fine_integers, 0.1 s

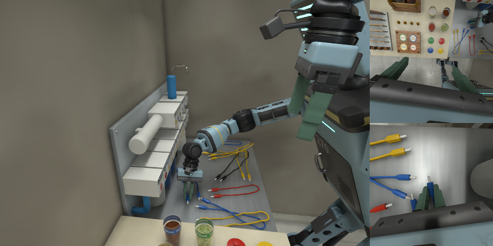R 615 -39 32, 6 39 -92, 97 19 14, 14. L 355 332 561, 13 -2 -99, -17 -99 0, 110. Base. Camera 496 689 693, 15 -91 -38, -99 -15 -3
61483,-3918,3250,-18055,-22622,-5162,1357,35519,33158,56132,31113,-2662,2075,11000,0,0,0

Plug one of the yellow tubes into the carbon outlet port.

61379,-595,2250,-18072,-22630,-5177,0,35526,33128,56089,31108,-2660,2065,11000,-8,-17,-2
